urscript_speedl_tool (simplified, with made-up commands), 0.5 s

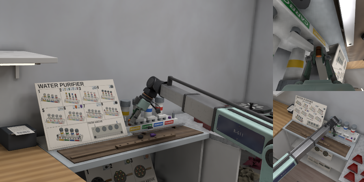R -1 441 1610, -50 86 -8, 17 0 -99, 17. Base. Camera 495, 1 17 99, 100 -6 0

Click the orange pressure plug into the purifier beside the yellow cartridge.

speedl(in_tool([0.012, -0.001, 0.021, 0.00, 0.00, 0.00]), a=5)
rq_move(255)
set_base([0.000, 0.000, 0.000])
